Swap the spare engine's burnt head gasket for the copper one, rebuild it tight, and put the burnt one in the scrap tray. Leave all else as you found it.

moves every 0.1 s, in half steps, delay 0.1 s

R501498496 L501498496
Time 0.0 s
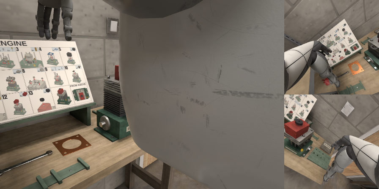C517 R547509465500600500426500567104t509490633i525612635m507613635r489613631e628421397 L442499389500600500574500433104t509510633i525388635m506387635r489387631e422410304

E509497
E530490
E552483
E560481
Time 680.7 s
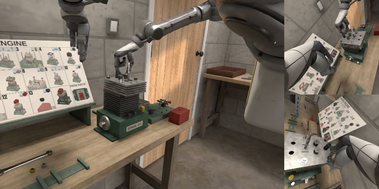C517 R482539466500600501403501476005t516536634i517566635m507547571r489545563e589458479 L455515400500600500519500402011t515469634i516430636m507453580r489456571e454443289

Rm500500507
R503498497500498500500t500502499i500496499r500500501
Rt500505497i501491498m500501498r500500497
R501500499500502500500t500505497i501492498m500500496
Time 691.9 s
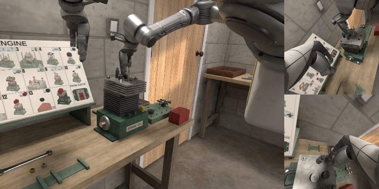C517 R482539466499600499482501598001t517538634i517563635m507548569r489546561e571464472 L455515400500600500519500402011t515469634i516430636m507453580r489456571e454443289

R503498500503528497500t500501500i500501500m500499501r500499500
R504498502501472499500t500500499r500499501
R504498502500426500500t500500499i500501500
R504498502500402500500t500499500e577498546
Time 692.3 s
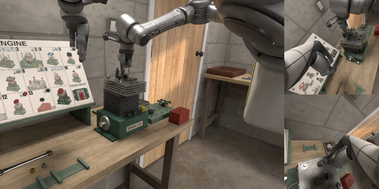C517 R482539466500600500488500599002t516537634i517564635m507547569r489545561e566464469 L454515400501600500519500402011t515469634i516430636m507453580r489456571e454443289

R504498502500396500500t500498500i500502500
R506498500499394501500e582502540
R504498499499394501500i499500500m500500501
R504498502499396501500t500498500i499500500m500500504r500499503e560496523
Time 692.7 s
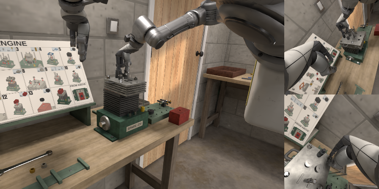C517 R482539465501600500423501564005t516535634i517567635m507547570r489545561e581464477 L455515400500600500519500402011t515469634i516430636m507453580r489456571e454443289

R504498502497398503500
R504498502497406503500e516464496
R503498500497420503500i500498500
R500498500499430501500e489502497
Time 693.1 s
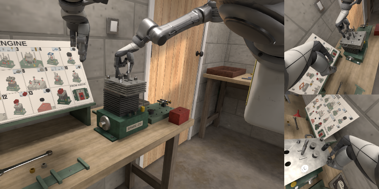C517 R482539466501600501400501499009t516534634i516570636m507547573r489544564e590459480 L455515400500600500519500402011t515469634i516430636m507453580r489456571e454443289

R500498494499448501500t500502501i500498500m500500507r500499507
R504498496499478501500t500504501
R504498499t501504500
R503498500500498500500t501506500i500501500
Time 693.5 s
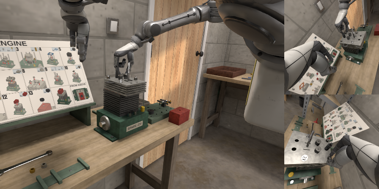C517 R482539466500600500404500471005t516536635i516568636m507547580r489543570e590460480 L455515400500600500519500402011t515469634i516430636m507453580r489456571e454443289

Rt501506500
R501500499500502500500t500502499i500497499
R501500499500520500500t500506498i501491498m500500499r500500499
R503500500500546500500t501509496i502487497m500500496r500500497e504490499
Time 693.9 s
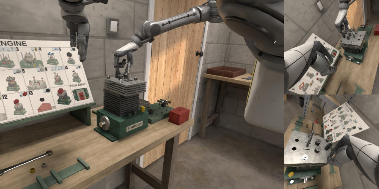C517 R482539466500600500404500472001t517540634i517567635m507547580r489543571e590461480 L455515400500600500519500402011t515469634i516430636m507453580r489456571e454443289

R503498497500564500500t501511496i502488497
R504500496500578500500t501511496m500500497r500500497
R503500497501592501500t500509497m500500497r500500497
R501500499501602501500t500508498m500500497r500500497
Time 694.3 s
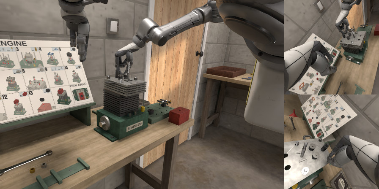C517 R482539466501600500402501521000t517543633i517563635m507547576r489543567e590460480 L455515400500600500519500402011t515469634i516430636m507453580r489456571e454443289

R500500497501606501500t500507498m500500497r500501497
R500500497501606501500t500508497m500500497r500501497e424508470
R501500499503606500500
R500500500501606499500t501511497i501492497m500500497r500501497e407504451
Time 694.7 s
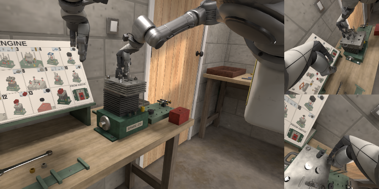C517 R482539466499600499443501582000t517540634i518563635m507547572r489544563e581464477 L455515400500600500519500402011t515469634i516430636m507453580r489456571e454443289

R503500500501606499500
R503500500503582497500t501506498i501496499m500500499r500500499
Rt500500499i500501500m500500502r500499502
R504502502501484499500e504494502
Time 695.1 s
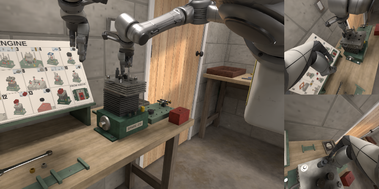C517 R482539465499600500504501600001t517538634i518563635m507547570r489545561e565465468 L454515400500600500519500402011t515469634i516430636m507453580r489456571e454443289

R504500502501434499500t500499500i500501500
R506498500501428499500i500501500
R506498500500458500500t500499500i500502500
Rt499497500i499503500
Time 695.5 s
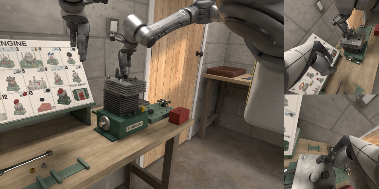C517 R482539466501600500468500595003t516537634i518565635m507547572r489544563e571463472 L455515400500600500519500402011t515469634i516430636m507453580r489456571e454443289

Rt499496500m500500502r500500502
Rm500500504r500500504
Rm500500504
hold
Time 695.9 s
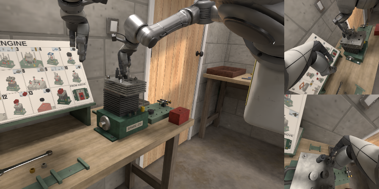C517 R482539466500600500465500594008t516533634i517568635m507547575r489544566e572463473 L454515400500600500519500402011t515469634i516430636m507453580r489456571e454443289

R506498503
hold
Rm500500501r500499501
Rr500499502
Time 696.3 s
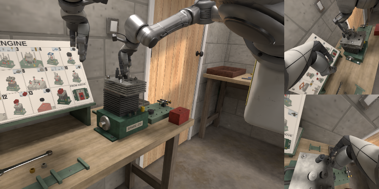C517 R482539466500600500465500594008t516533634i517568635m507547577r489543568e573463473 L455515400500600500519500402011t515469634i516430636m507453580r489456571e454443289

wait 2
Rm500500501
hold
R503498500500492500500r500500501
R503498500500458500500m499500501
R503498500499420501500r500500501e560504531
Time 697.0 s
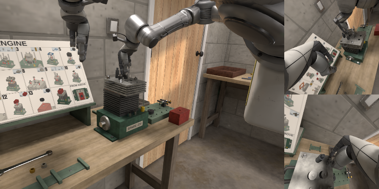C517 R482539466501600500460500592008t516533634i517568635m507547578r489543569e573463473 L455515400500600500519500402011t515469634i516430636m507453580r489456571e454443289

R506498500499400501500m500500502r500500501
R506498500500394503500e573500530
R504498502499394501500m500500501r500500501
R503498500499396501500e530466502
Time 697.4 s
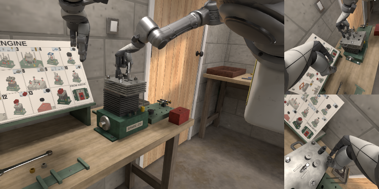C517 R482539466501600501410501543008t516533634i517568635m507547580r489543570e586463479 L455515400500600500519500402011t515469634i516430636m507453580r489456571e454443289

R503498500497410503500
R501498501497426503500i500499500
R501498499499436501500t500501500i500499500e491522503
R501498499500458503500t501504500i500501500
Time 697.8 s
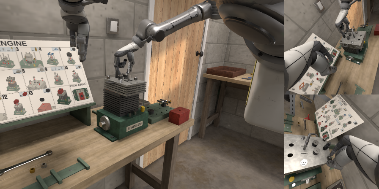C517 R482539466500600500402501483009t516533634i517568635m507547580r489543571e589456479 L455515400500600500519500402011t515469634i516430636m507453580r489456571e454443289

R504498499499486501500t501505500
R504498499500498500500t501504500
R503498497500496500500t501504500
R501498499500498500500t501504500i500501500
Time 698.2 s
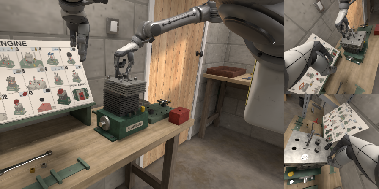C517 R482539466500600500405500470004t516538634i517569635m507547580r489543571e590460480 L455515400500600500519500402011t515469634i516430636m507453580r489456571e454443289

R501498499500506500500
R503498500500530500500t500502499i500498499
R504500499501552499500t500506498i500493499m500500498r500501498e503496500
R503500494500564500500t500509497i501489498m500500496r500500497e512538513
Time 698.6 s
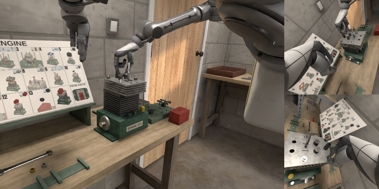C517 R482539466500600500401500483001t517541634i517568635m507547580r489543571e590459479 L455515400500600500519500402011t515469634i516430636m507453580r489456571e454443289

R503500497499578501500t500509497i501491498r500500497e502560514
R501500499500594503500t501510497m500500497r500500497
R500498497501602501500t501510497i502492498m500500497r500500497
R499498496501606501500t501510497i501493498m500500497r500500497e436512478
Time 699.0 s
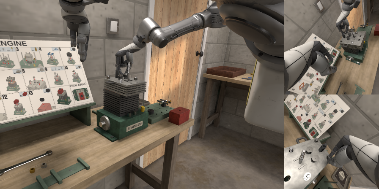C517 R483539466500600499409500542000t517541634i517565635m507547575r489544567e591466481 L455515400500600500519500402011t515469634i516430636m507453580r489456571e454443289

R497500497503606500500t501511497m500500497r500501497
R497500497501606499500t501511497m500500497r500501497
R496500496501606499500t501511496m500500497r500501497e402504449
R494498497501604499500t501511496i500498499e403492441
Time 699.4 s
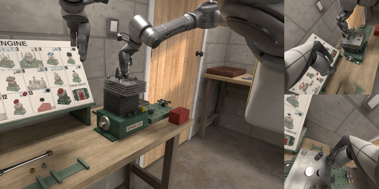C517 R483539466499600498464501593000t517539635i517562634m507547571r489544563e577468476 L455514400500600500519500402011t515469634i516430636m507453580r489456571e454443289

R496498498504572499500t500504499i500500499m500500499r500500501
R497498500504528499500t500499501i500502501m500500502
R503500503501474499500t500498500
R506500503500428500500t500499500i500501500r500500501e553492533
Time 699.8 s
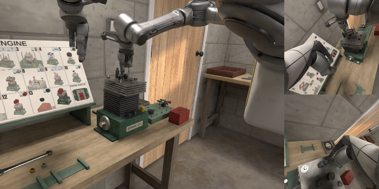C517 R481539465499600500501500600001t516538635i517564634m507547571r489545563e565467468 L454515400501600500519500402011t515469634i516430636m507453580r489456571e454443289

R507500502500402500500t500500499
R506498500500394500500t500498500i500502500m500500501
R506498500500394500500t500497500i500502500r500499501e581502539
R503498500499394501500i499502500m500500502r500499502
